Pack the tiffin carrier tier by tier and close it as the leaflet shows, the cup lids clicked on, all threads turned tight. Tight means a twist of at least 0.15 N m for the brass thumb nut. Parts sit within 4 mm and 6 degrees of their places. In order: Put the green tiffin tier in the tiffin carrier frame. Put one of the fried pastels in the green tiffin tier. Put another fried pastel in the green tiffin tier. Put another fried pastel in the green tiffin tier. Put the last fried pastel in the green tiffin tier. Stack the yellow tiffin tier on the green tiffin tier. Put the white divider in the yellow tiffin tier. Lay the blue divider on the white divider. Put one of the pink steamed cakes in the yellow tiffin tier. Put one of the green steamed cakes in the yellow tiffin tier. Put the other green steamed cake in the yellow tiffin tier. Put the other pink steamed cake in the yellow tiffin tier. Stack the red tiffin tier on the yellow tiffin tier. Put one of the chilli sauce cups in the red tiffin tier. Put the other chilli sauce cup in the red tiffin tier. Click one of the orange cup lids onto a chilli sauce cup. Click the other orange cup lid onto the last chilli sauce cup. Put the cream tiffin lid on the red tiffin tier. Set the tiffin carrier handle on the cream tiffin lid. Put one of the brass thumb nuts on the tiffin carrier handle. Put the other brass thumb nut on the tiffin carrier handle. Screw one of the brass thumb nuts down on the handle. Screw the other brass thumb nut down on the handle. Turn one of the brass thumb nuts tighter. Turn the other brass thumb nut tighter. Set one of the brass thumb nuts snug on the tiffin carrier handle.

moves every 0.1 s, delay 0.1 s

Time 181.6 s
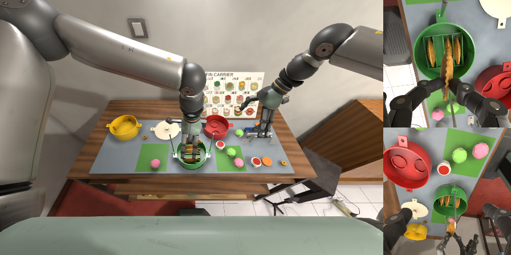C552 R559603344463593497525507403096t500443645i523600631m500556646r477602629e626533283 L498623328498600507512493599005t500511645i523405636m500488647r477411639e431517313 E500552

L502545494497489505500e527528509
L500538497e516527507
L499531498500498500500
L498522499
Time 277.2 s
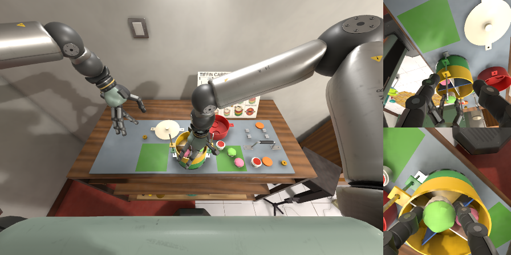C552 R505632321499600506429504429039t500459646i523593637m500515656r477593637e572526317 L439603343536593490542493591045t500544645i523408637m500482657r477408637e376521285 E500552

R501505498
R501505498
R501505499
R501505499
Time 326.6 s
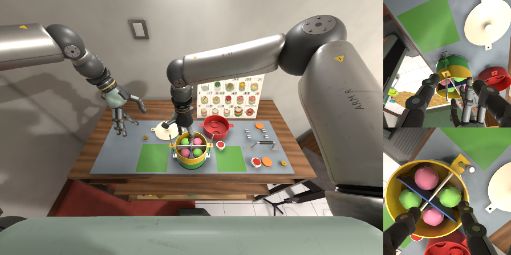C552 R489625338499600494429503571063t500450646i523594636m500530658r477594636e555526318 L439604343537593490542493591045t500544645i523408637m500482657r477408637e376521285 E500552

Rt500456481i500507494m500559475r500507494
Rt500471483
Ri500502498r500502498
Rt500492493m500508493
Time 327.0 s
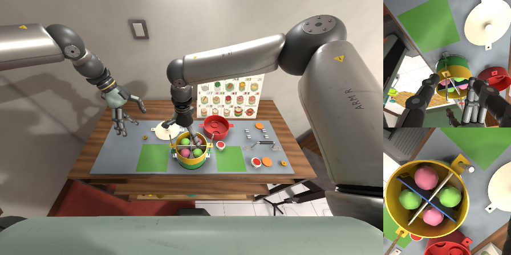C552 R489625338499600494429503571126t500404631i523601629m500595636r477601630e555526318 L439604343537593490542493591045t500544645i523408637m500482657r477408637e376521285 E500552

Rm500502498
Rm500501498
Rt500496496m500506494
R502499502500498500500t500502502i500496502m500503496r500496502
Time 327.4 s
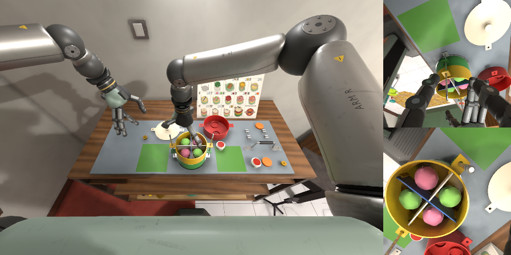C552 R489625338499600494429503571126t500399626i523602629m500595635r477602629e555526318 L439604343537593490542493591045t500544645i523408637m500482657r477408637e376521285 E500552

R505498507500496500500t500501501i500499501m500506494r500499500
R510498518500491501500t500504503i500498501m500503496r500499501
R517499532501484502500t500501502i500498501m500503496r500499501
R522499543501479502500t500501501i500499501m500505495
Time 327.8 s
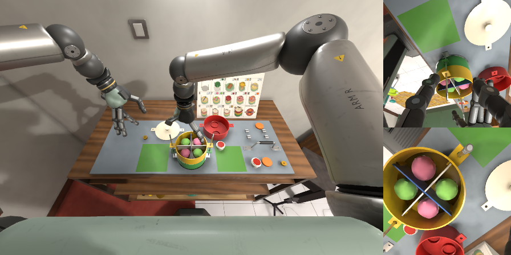C552 R491625344499600493422503563126t500401627i523600630m500596635r477600630e555526318 L439604343537593490542493591045t500544645i523408637m500482657r477408637e377521285 E500552

R526499551501475502500t500503502i500499501m500504495r500496502e490497499
R529499550501471502500t500501500m500503495r500499500e488498499
R532499544502468503500t500501501m500506494r500501499
R534499527502466503500t500503503i500498501m500503496r500501500e506503501
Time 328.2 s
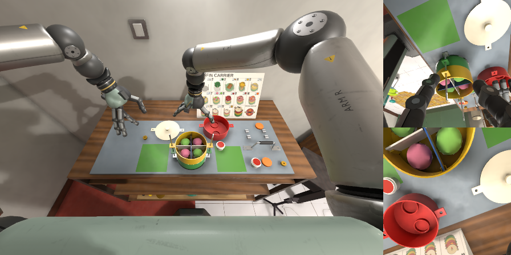C552 R503625365498600493404500528126t500402629i523598632m500597634r477596632e553525317 L439604343536593490542493591045t500544645i523408637m500482657r477408637e376521284 E500552

R536499506502465503500t500499500i500499500m500501498r500501499e523502501
R537502493502464503500t500500501i500500499m500501499r500499501e533502500
R537506489502463503500t500498498i500501499m500498501r500500499e534503499
R536517495502463502500t500499499r500501500e528513501
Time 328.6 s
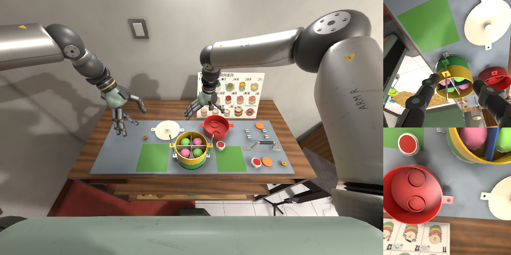C552 R518626368497600495403496475126t500402630i523596633m500599631r477597632e562525317 L439604343536593490542493590045t500544645i523408637m500482657r477408637e376521284 E500552

R534531508502464502500r500501500e518527505
R531539516501467502500e509535507
R527538518501472502500e502536507
R521531514501478502500r500499500e499530505
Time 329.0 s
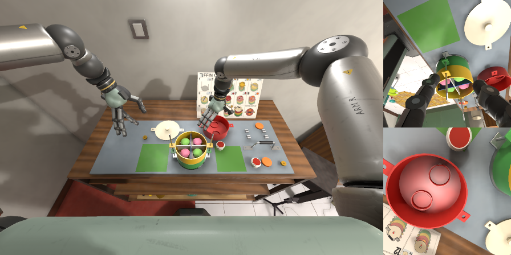C552 R532640372497600494428494431126t500402629i523597632m500597632r477598632e572534318 L439604343537593490542493591045t500544645i523408637m500482657r477408637e376521284 E500552

R514520509502486501500e497521503
R508510504502492500500e497513502
R503502501501497500500
hold
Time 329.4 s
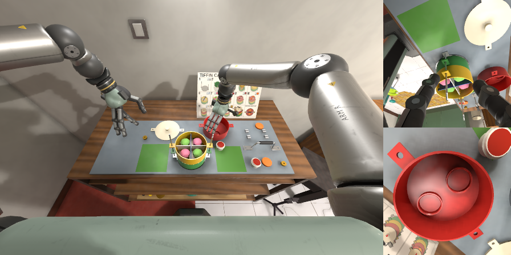C552 R537648376497600495443494418126t500402629i523597632m500597632r477597632e573543320 L439604343536593490542493590045t500544645i523408637m500482657r477408637e376521284 E500552

hold
hold
R501499498
R501500498
